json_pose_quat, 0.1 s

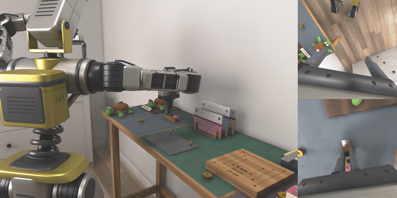R 476 -377 41, 0 0 -100, 68 -73 0, 13. L 389 108 317, 0 0 -100, 0 100 0, 110. Base. Camera -662 -463 383, 96 16 -23, 17 -99 0
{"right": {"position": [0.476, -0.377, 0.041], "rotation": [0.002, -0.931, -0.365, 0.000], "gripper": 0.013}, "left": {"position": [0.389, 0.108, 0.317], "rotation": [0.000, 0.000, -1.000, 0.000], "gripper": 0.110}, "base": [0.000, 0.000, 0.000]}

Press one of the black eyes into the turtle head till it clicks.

{"right": {"position": [0.475, -0.364, 0.065], "rotation": [0.002, -0.929, -0.369, 0.000], "gripper": 0.008}}
